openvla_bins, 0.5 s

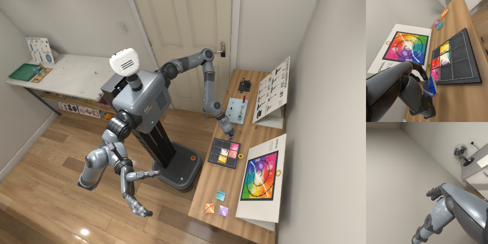R -98 219 559, 96 11 -26, -22 86 -46, 96, tips 17 -13 122, 29 106 123, 6 107 125, -18 107 121. L 310 75 1175, 54 45 72, -27 -72 65, 25, tips 17 -18 108, 27 -75 109, 6 -44 63, -13 -42 57. Base. Camera 1120, -19 -56 -81

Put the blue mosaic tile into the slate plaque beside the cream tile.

128 128 128 128 128 128 255 128 128 128 128 128 128 128 128 128 128 128 128 97 152 132 141 169 185 27 128 128 128 128 128 128 128 128 128 128 128 128 128 128 128
